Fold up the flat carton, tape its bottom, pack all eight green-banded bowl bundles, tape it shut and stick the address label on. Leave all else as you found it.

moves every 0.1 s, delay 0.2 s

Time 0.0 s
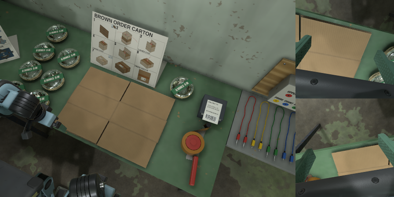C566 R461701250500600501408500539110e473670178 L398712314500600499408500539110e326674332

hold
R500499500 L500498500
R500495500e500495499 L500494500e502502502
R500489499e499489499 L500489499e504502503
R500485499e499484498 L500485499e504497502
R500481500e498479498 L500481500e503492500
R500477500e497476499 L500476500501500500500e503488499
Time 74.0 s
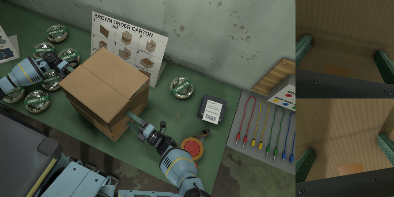C566 R477724326421500561501600501110e536672237 L419724368580501440500400497110e321711348

R483483513521497484500 L502485499520502483500
R483488513520496484500 L503490500520503484500
R483492514520496484500 L503492501521503485500
R483495514520496484500 L502496501521503485500
R483498514520497484500 L502501501522503485500
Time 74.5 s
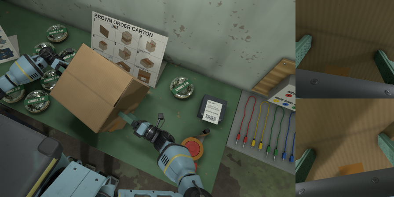C566 R474717330419502559530588537110e536672238 L416718372579502439472412461110e322710349

R482502514520497483500 L502505500522503485500
R482506513520497483500e497509517 L502508500522502486500
R482509513519497484500 L502511499521502487500
R481511512518498485500 L502514498521502488500
R481513510517498485500 L501517497520502489500
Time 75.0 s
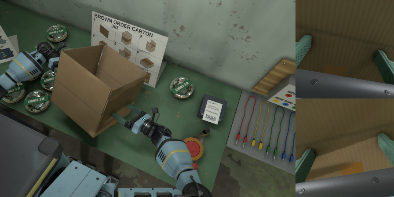C566 R470720335419507558551556565110e535675242 L411719377578505438450445433110e324709350

R481514509516498486500 L502518496519501489500
R481515507515498488500 L503518494517500490500
R482515506514499490500 L503518493514500491500
R482514506512499491500 L504518493512500492500
R483513506510499492500 L505517493510500493500
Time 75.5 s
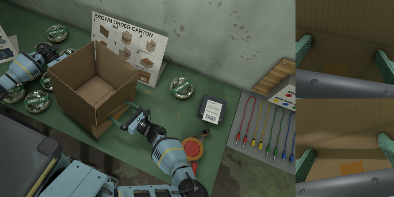C566 R466728337420510559560520578110e532683243 L407728379579510439441480421110e324711348

R485511505508499494500 L506514493508500494500
R486508505507499496500 L508512492506500496500
R487507505 L509511492504499498500
R488505505 L510510492
R489505505 L510508493
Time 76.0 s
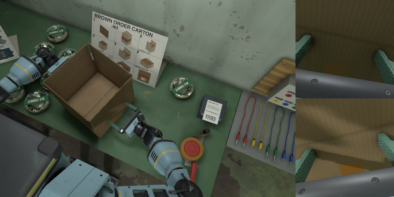C566 R463736337421511561561501579110e530689243 L405735379579510440440499420110e325712347

R489504505 L511507493
hold
hold
hold
R499498498e503495502 L502499500
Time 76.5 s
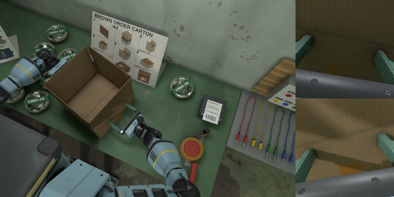C566 R463738337421510561561501579110e529690244 L404738379579510440440500420110e326713347

R509495491497500500500 L493496507501498502500
R521487490487503500500 L482485517503493512500
R528479491475507502500 L475474522504488522500
R527476494472508503500 L475474520505486524500
R522481495474507502500 L477483515504488522500
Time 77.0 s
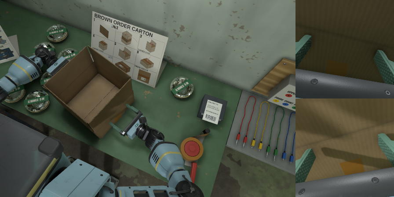C566 R469734334423517562564512576110e534679239 L400734384581521445445495417110e315708348

R519484496477506502500 L478489514504489520500
R518484496478507502500 L478489514504489519500
R519484495478507502500 L476492513504490519500
R521483495478507502500 L472496513504490520500
R522484494478507502500e501472497 L469500514504489520500
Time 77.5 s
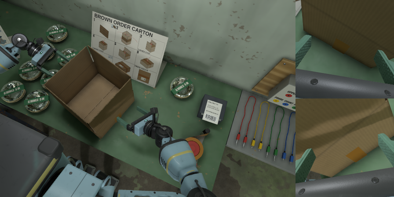C566 R480724332431541559572545553110e538660235 L387725392575556466469485406110e299696349

R523484494477507502500e501472496 L468502514504489520500
R528480492474508502500 L463502515504488523500
R534477490470509503500 L456503517505486527500
R539473488467511503500e499486498 L450500520506484530500
R544470485462512503500e500493504 L443501521507482534500
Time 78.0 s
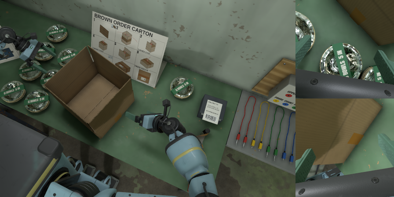C566 R494714328436562546575564518110e538647233 L369726399551585485497485401110e289684350

R543469485462512504500e500491512 L443500521507482533500
R526479491476507503500e500493512 L464499513504489521500
R508492498491502501500 L487500505
R500501499
hold
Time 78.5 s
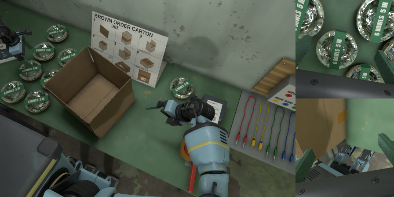C566 R512701321438576520570565469110e538643235 L344725408507600502527500404110e288677352

hold
hold
hold
R500500500 L501501499
hold
hold
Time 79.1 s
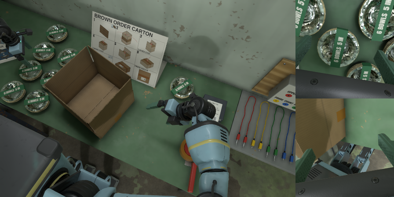C566 R511701321438576520570564468110e538643236 L345726408507600502526500404110e288677352

L499502500500500501460
L489515499499499506460
L478530497497499511460
L473537496497499512460
L475536497497499511472
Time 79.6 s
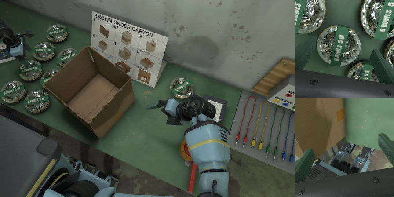C566 R511701321438576520570564468110e538643236 L340732407499600499527500404080e288679351

R500500500 L483534498498499508500
L491532499499499504500
L497532499500500502500
L499528500
L500517500
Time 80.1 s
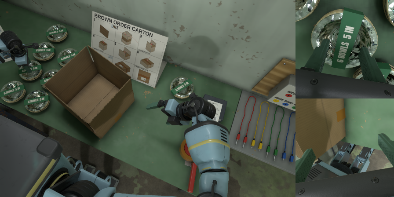C566 R511701321438576520570564468110e538643236 L332751406487599496528500404052e290684350

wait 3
L500500500
hold
hold
L499500500
hold
hold
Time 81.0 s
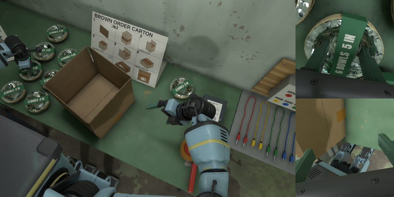C566 R511701321438576520570564468110e538643236 L332755406487599496528500404052e291685350

hold
L500500500500500500474
hold
hold
hold
hold
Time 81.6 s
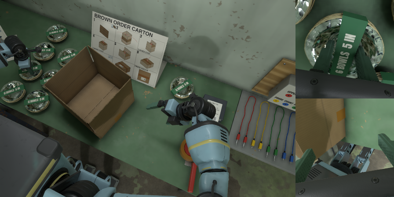C566 R511701321438576520570564468110e538643236 L332755406487599496528500404031e291685350

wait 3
L500485500
L500460500
L500441501
L499436500
L499436499
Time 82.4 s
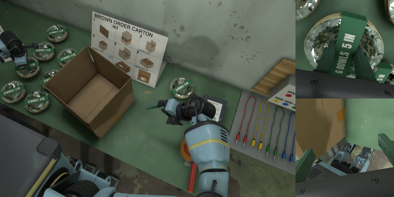C566 R511701321438576520570564469110e538643236 L332740406487599497528501404031e288680351

L500436499
L501437500e499476509
L502436500499501500500e500467511
L509439497499505500500e503464511
L520442493500511500500e509465513
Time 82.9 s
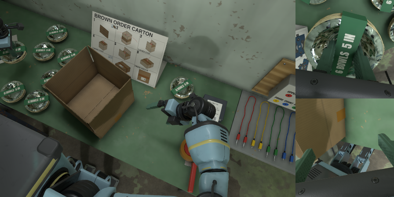C566 R511701321438576519570564468110e538644236 L332706406487599496528500404031e286667355

L535454489500518501500e516469516
L548469486500524501500e522471518
L556479484500528500500e527471518
L560487482500531500500e531470517
L561492481500531500500e534468515
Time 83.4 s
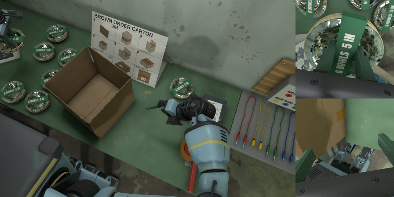C566 R511701321438576520570564469110e538644235 L352684400486599501492500400031e296649363

L561493482500531499500e537470514
L561495482500531499500e541480514
L561497482500531500500e545490514
L561497482500531500500e548494511
L562499481500531500500e550496509
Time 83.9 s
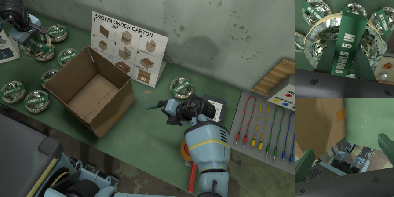C566 R511701321438576520570564469110e538644235 L385681391489599509438500421031e317637371

L562501481500531499500e551498506
L562505481500531500500e552501503
L561504481500531499500e552501499
L561508481500530499500e551503496
L547508486500524500500
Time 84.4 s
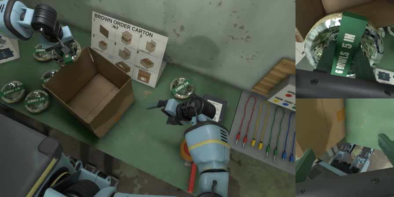C566 R512700321438576520570564469110e538644235 L419682381495599513405500468031e345636374

L523504493
L504500499500502499500
L498500501500500499500
hold
hold
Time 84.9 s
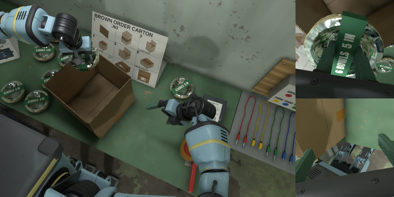C566 R511701321438576520570564469110e538644235 L431684377499599514401500489031e356637373

Le499493499
Le499481496
Le499472494
R500500500 Le499470492
Le501472491
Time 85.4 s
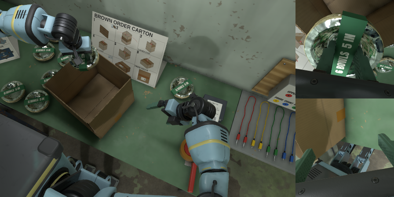C566 R511701321438576520570564469110e538644235 L431684378499599514401500489031e355630371

Le502471489
Le503472488
Le505473487
Le506473485
Le506479487
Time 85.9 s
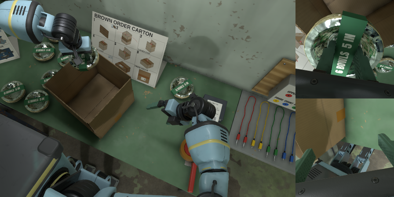C566 R512701321438576520570564468110e538644235 L431684378499599514401500489031e356615365

hold
hold
hold
hold
hold
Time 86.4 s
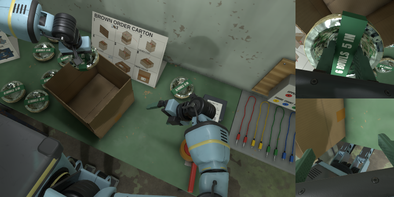C566 R512701321438576520570564468110e538644236 L431684378499599514401500489031e358609362

L500526500
L500553500e510520508
L499566499
L500562500
L500563500
L501563500e517533506
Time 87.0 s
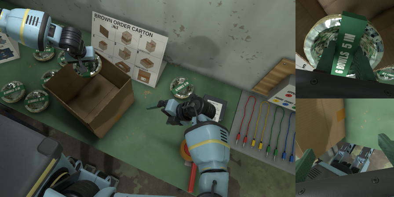C566 R512701321438576520570564468110e538644236 L431705377499599514401500489031e363620366

L501562500e513541508
L500561500e508548509
L499557503e503552507
L500549505e503544503
L499537507
